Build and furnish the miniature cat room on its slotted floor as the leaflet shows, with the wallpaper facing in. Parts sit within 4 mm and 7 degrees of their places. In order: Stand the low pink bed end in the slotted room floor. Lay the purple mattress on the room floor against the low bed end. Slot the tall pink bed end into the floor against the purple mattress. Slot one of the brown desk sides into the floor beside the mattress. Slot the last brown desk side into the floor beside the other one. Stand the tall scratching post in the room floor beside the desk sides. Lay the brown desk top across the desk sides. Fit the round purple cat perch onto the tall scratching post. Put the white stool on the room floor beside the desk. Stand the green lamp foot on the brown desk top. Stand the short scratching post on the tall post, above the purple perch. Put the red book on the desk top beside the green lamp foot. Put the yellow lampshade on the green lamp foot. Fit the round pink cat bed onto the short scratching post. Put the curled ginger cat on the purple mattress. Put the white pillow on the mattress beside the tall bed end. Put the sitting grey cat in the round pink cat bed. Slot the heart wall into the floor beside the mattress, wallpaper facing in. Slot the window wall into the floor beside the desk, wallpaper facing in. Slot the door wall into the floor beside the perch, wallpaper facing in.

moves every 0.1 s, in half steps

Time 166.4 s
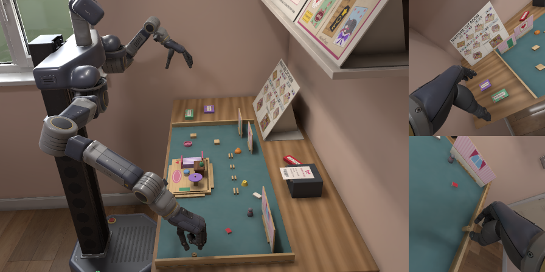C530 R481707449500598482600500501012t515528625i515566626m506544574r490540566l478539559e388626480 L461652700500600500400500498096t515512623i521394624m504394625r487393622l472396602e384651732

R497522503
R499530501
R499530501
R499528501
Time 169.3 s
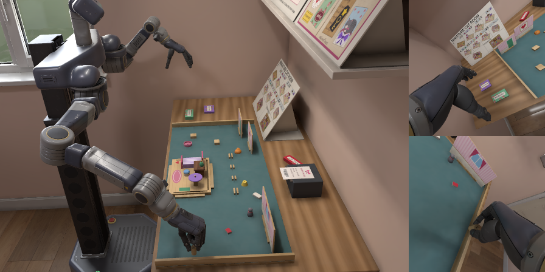C530 R481708449500599483600500501003t515534625i516560626m507544567r490541560l479540554e385636480 L461652700500600500400500498096t515512623i521394624m504394625r487393622l472396602e383651732

R499500501e493560507
Re496560510
Re497562514
Re501562516
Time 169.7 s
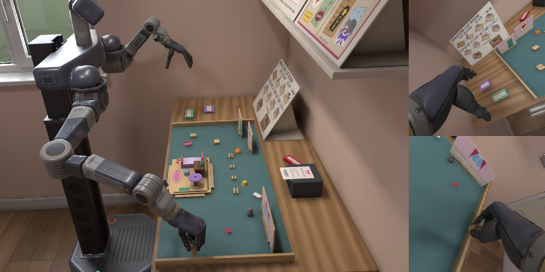C530 R481709449500599483600500501003t515534625i516560626m507544567r490541560l479540554e383649482 L461652700500600500400500498096t515512623i521394624m504394625r487393622l472396602e383651732

Re505558517
Re511560520
Re516560523
Re518556524
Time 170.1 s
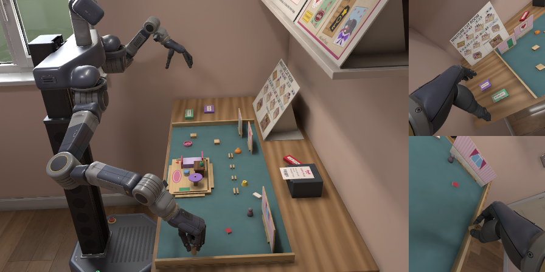C530 R481709449500599483600500501003t515534625i516560626m507544567r490541560l479540554e385662487 L461652700500600500400500498096t515512623i521394624m504394625r487393622l472396602e383651732

Re522552526
Re526550527
R500498500e529546528
Re533542529
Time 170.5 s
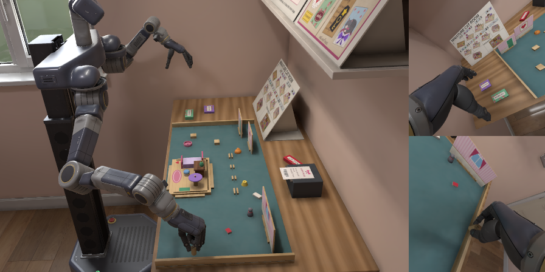C530 R481709449500599483600500501003t515534625i516560626m507544567r491541560l479540554e390673493 L461653700500600500400500498096t515512623i521394624m504394625r487393622l472396602e383651732

Re535538531
R497498508e526532527
R497496523e509524519
R498492544
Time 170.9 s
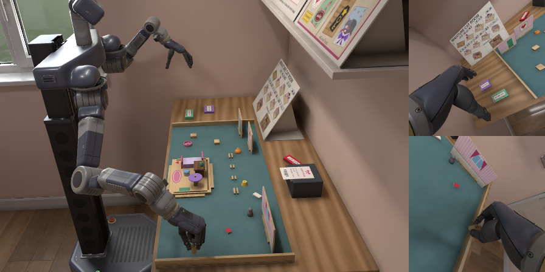C530 R481709451500599483600500501003t515534625i516560626m507544567r490541560l479540554e395680498 L461653700500600500400500498096t515512623i521394624m504394625r487393622l472396602e383651732

R497488569
R499488592
R499486603
R499486606
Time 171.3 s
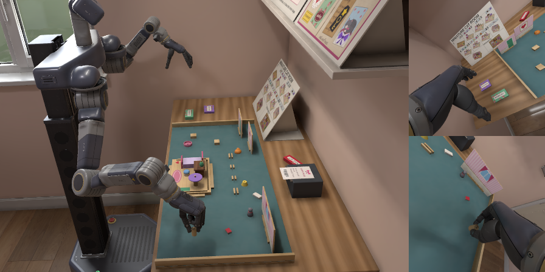C530 R481706469500598483600500500003t515534625i516560626m507544567r490541560l479540554e392687505 L461652700500600500400500498096t515512623i521394624m504394625r487393622l472396602e383651732

R499486606
R499486606
R499486606
R498486607
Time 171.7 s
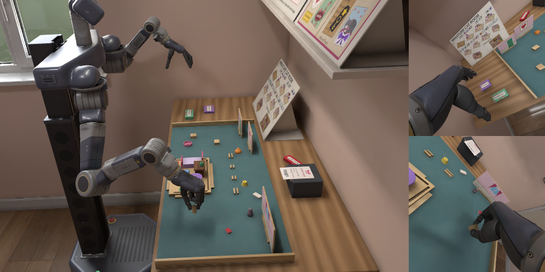C530 R481703492501598482600500500003t515534625i516560626m507544567r490541560l479540554e392694514 L461653700500600500400500498096t515512623i521394624m504394625r487393622l472396602e383651732

R498486607
R499486606
R499486606e515508516
R498486605e520504509
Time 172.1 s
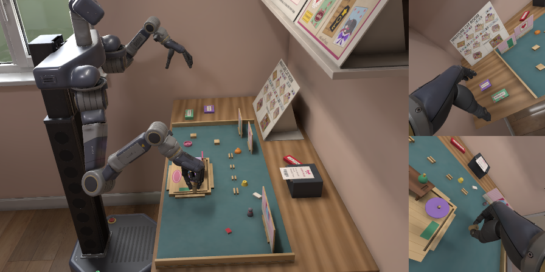C530 R481700516500598483600500500003t515534625i516560626m507544567r490541560l479540554e395697520 L461653700500600500400500498096t515512623i521394624m504394625r487393622l472396602e383651732

R498486602e525498501
R498488590e528496495
R500490569e527496496
R499494545e521496499
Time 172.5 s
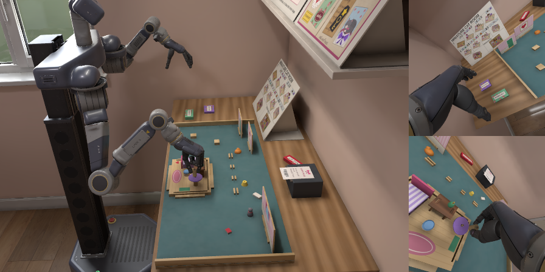C530 R481697535500598483600500500003t515534625i516560626m507544567r491541560l479540554e400697520 L461653700500600500400500498096t515512623i521394624m504394625r487393622l472396602e383651732

R498496524503500500500
R498498510
R498498504
hold
